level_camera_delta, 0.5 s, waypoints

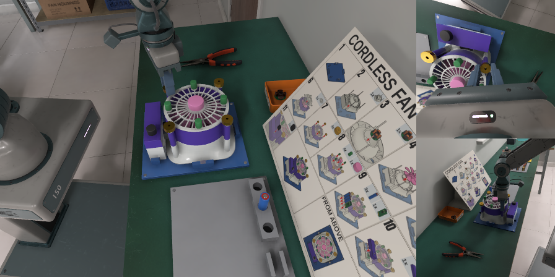R -115 419 495, 0 100 0, -41 0 91, 24. Camera 542, -4 78 62, 100 5 0

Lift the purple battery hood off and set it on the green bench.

R500500499500501500510
